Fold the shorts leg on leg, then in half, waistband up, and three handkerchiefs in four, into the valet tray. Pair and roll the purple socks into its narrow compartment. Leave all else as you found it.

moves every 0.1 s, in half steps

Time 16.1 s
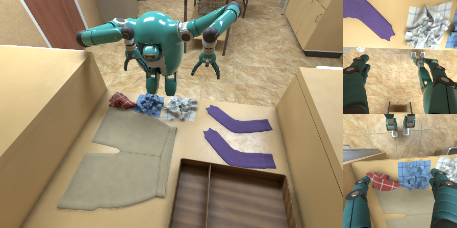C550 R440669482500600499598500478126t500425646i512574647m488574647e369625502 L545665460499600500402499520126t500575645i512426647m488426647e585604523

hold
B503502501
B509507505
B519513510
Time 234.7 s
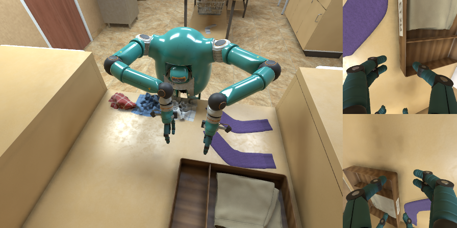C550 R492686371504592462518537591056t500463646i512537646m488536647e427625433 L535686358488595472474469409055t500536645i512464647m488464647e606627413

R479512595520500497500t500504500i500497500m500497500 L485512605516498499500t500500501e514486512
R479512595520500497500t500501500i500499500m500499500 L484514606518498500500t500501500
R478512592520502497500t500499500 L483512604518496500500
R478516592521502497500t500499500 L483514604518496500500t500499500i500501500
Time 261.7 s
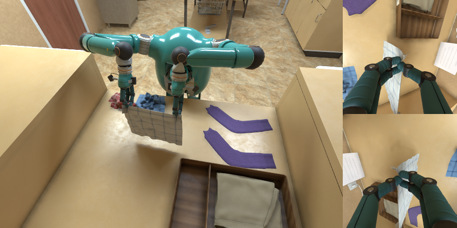C550 R445649387491590458519543588000t500496642i512506644m488506645e396609461 L502649374491591459481458411000t500503642i512495646m488496645e581607411

R489510443 L488510444497500501500
R490512453497500501500 L490514453
R493518470 L494518468498500499500
R497524485500500500500 L497524485
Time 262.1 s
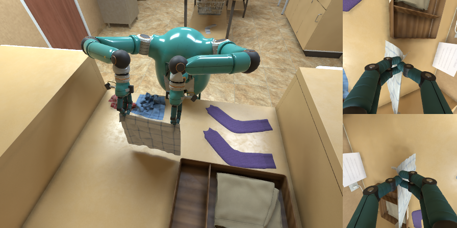C550 R444652378490590458519543588000t500496642i512506644m488506645e398612456 L500653365491591459481458411000t500503642i512495646m488496645e577610409

R500536500503500499500 L499536502502500501500
R503548513504500497500 L503548513504500500500e507514495
R503550520505500498500e488512505 L504550518505500498500
R504544522508500497500 L504544522508500497500
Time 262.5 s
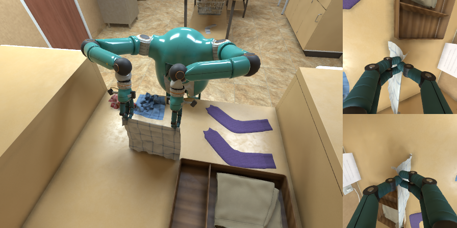C550 R444662380491592461519540590000t500496642i512506644m488506645e397615456 L500662368491592462480461410000t500503642i512495646m488496645e578613408

R506536528510500498500 L508538529510500498500
R506536532511500496500 L508536533512500499500
R508536538511500496500 L508536538513500497500
R508534538510500498500 L508534538511500496500
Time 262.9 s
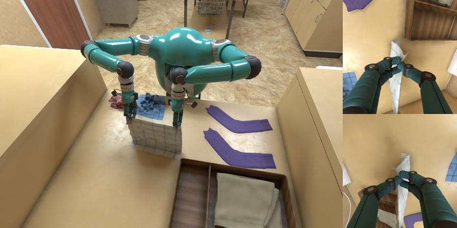C550 R446670388493594468520533592000t500496642i512506644m488506645e395618457 L502670375493595469480469407000t500503642i512495646m488496645e580616407

R508534538512500499500 L508534538511500496500
R507534535512500499500 L507534535510500498500
R506534532510500498500 L508534533510500498500
R506534532511500496500 L507534530510500498500
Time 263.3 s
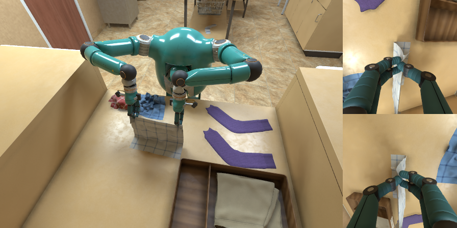C550 R447677395494597475520526595000t500496642i512506644m488506645e393620458 L504678383494597476479476405000t500503642i512495645m488496645e581619407

R507534530511500496500 L505532530511500496500
R505532530510500498500 L505532530511500496500
R506532528510500498500 L505532530510500498500
R506530528510500498500 L506532528510500498500
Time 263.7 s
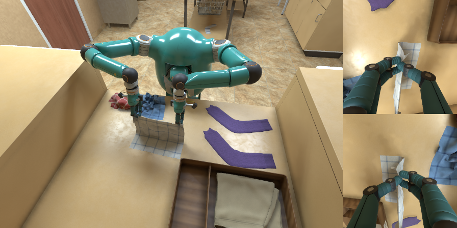C550 R448683401496598481521519596000t500496642i512506644m488506645e392623458 L504684389496598482479482404000t500503642i512495645m488496645e582622406

R506530528510500498500e496504503 L507530526510500498500
R505530525508500497500 L507530526508500497500
R506528523508500497500 L505528525507500499500
R504526522507500499500 L504526522507500499500
